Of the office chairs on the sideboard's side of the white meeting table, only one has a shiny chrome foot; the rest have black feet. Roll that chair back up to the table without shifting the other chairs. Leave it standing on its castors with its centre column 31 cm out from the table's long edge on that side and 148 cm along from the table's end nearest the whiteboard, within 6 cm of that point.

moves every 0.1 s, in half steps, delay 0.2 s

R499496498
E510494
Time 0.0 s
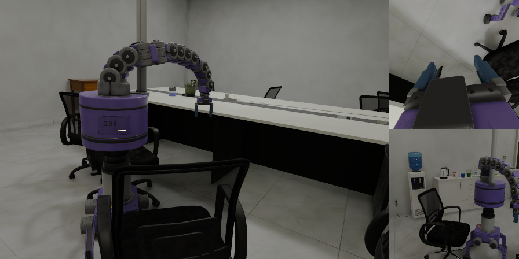C514 R522588677500600500404500473094e491492636

E534479
E568459
E600441
E620429
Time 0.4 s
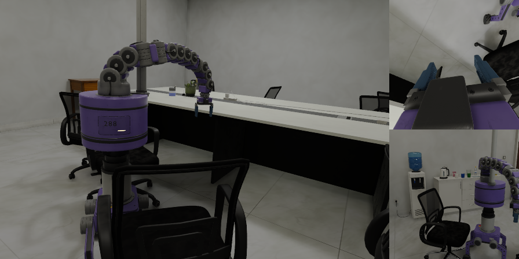C514 R522588677499600500404500473094e491492636

E623427
E609435
E579453
hold
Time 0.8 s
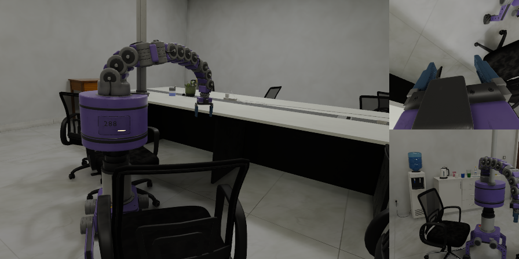C514 R522588677499600500404500473094e491492636

hold
hold
hold
hold
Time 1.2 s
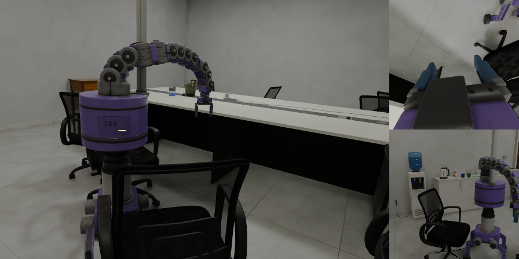C514 R522588677499600500404500473094e491492636

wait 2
E494501
E476503
E447507
E414512
E385516
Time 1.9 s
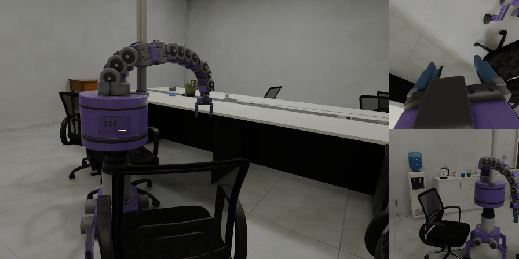C514 R522588677499600500404500473094e491492636

E363518
E350520
E349520
E358519
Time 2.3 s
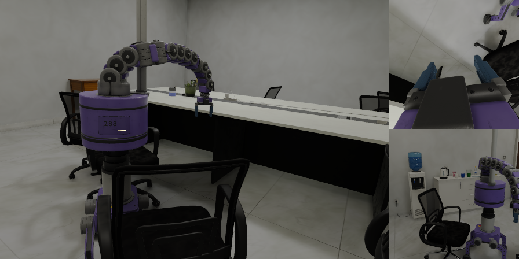C514 R522588677499600500404500473094e491492636

E377516
E405513
E440508
hold
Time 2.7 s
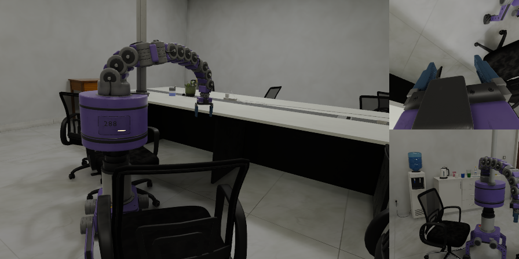C514 R522588677499600500404500473094e491492636

hold
hold
hold
hold
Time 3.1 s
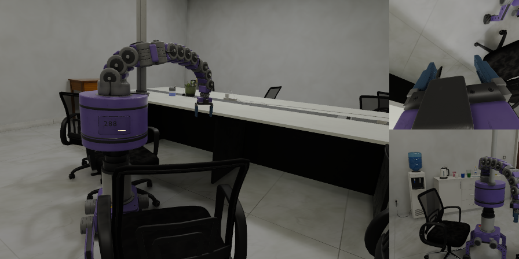C514 R522588677499600500404500473094e491492636

hold
R512496479500500500486
R528496461501502498500
R544494438501504498500
R549492425500504500500
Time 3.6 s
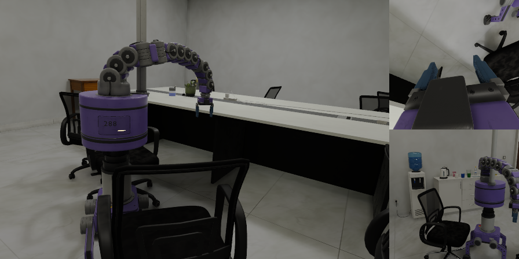C514 R525588673500600500403500474081e493491634

R553490411501504498500
R553486403501504498500
R547482400501504498500
R538482397499504497500
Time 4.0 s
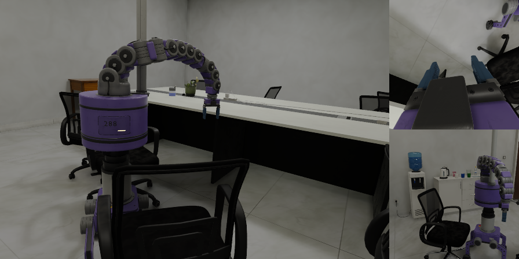C514 R537587654501600501403501477080e499488622

R530480395498504499500
R526476394498504499500
R521476394501504498500
R512476393501504498500
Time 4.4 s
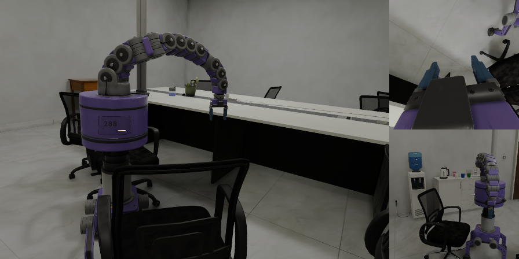C514 R545583631502600501402502480080e501481609

R507472395498504499500
R500474393
R498472394498502499500
R492472393501504498500
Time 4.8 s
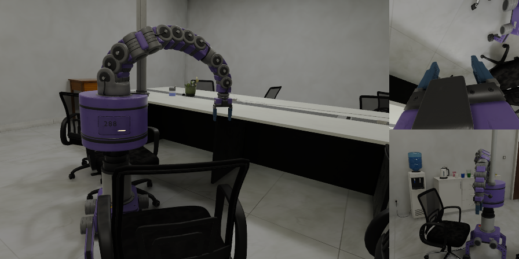C514 R547578608503600501402504483080e501474597

R485472396500504500500
R481470395498504499500
R478470396
R475470397498502499500
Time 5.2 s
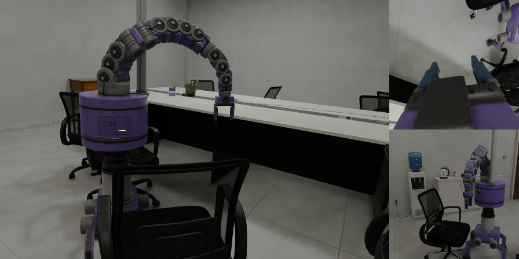C514 R545572584505600502401505486080e500466585

R474468399
R468470397497502501500
R463472397497502501500
R464472400498502499500
